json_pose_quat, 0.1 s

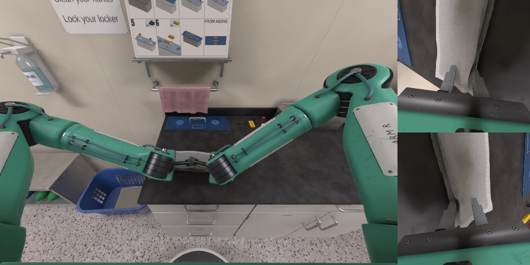R 482 -66 31, 57 0 -82, 82 -8 57, 30. L 492 120 33, 58 -1 -82, -81 8 -58, 30. Base. Head 0 41. Camera 139 0 539, 75 0 -66, 0 -100 0
{"right": {"position": [0.482, -0.066, 0.031], "rotation": [0.204, 0.699, 0.649, 0.222], "gripper": 0.030}, "left": {"position": [0.492, 0.120, 0.033], "rotation": [0.221, -0.645, 0.702, -0.207], "gripper": 0.030}, "base": [0.000, 0.000, 0.000], "head": [0.002, 0.720]}

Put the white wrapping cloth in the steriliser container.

{"right": {"position": [0.477, -0.065, 0.038], "rotation": [0.191, 0.703, 0.653, 0.208], "gripper": 0.033}, "left": {"position": [0.487, 0.120, 0.040], "rotation": [0.207, -0.649, 0.706, -0.194], "gripper": 0.033}}
